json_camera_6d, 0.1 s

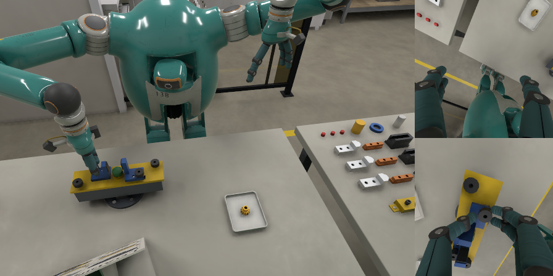R -321 80 739, -2 71 71, -51 -62 60, 24, tips 0 -21 145, 12 20 146, -12 19 146. L 181 -201 771, -2 72 70, -81 40 -43, 126, tips 0 75 145, 12 -74 147, -12 -74 147. Base. Camera 1548, 2 -71 -70
{"right": {"position": [-0.321, 0.080, 0.739], "rotation": [-0.862, 0.347, -0.370, -0.507, -0.618, 0.601], "gripper": 0.024, "thumb": [0.000, -0.021, 0.145], "index": [0.012, 0.020, 0.146], "middle": [-0.012, 0.019, 0.146]}, "left": {"position": [0.181, -0.201, 0.771], "rotation": [0.590, 0.570, -0.572, -0.807, 0.400, -0.434], "gripper": 0.126, "thumb": [0.000, 0.075, 0.145], "index": [0.012, -0.074, 0.147], "middle": [-0.012, -0.074, 0.147]}, "base": [0.000, 0.000, 0.000]}

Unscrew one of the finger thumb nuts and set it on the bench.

{"right": {"position": [-0.321, 0.080, 0.739], "rotation": [-0.978, 0.135, -0.158, -0.207, -0.696, 0.688], "gripper": 0.028, "thumb": [0.000, -0.023, 0.145], "index": [0.012, 0.023, 0.146], "middle": [-0.012, 0.021, 0.146]}, "left": {"position": [0.181, -0.201, 0.771], "rotation": [0.590, 0.570, -0.572, -0.808, 0.400, -0.434], "gripper": 0.126, "thumb": [0.000, 0.075, 0.145], "index": [0.012, -0.074, 0.147], "middle": [-0.012, -0.074, 0.147]}, "base": [0.000, 0.000, 0.000]}
